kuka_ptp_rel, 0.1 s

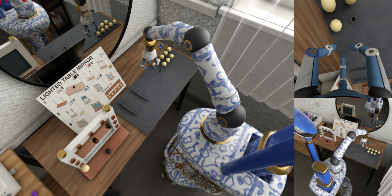R joints 16 47 -1 77 1 56 -150, 597 -157 82, 0 0 -100, -69 73 0, 40, tips 0 -28 147, 24 14 147, -24 14 147. Torso joints 470. Base. Camera 170 441 905, 30 -41 -86, -80 -60 0

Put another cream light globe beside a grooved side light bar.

PTP_REL {A1 -0.02, A2 -0.07, A3 0.00, A4 0.09, A5 -0.01, A6 -0.04, A7 0.02}
GRIP(40.2)
SET_base({forward -0.4, left -17.1, turn_left 0.02})
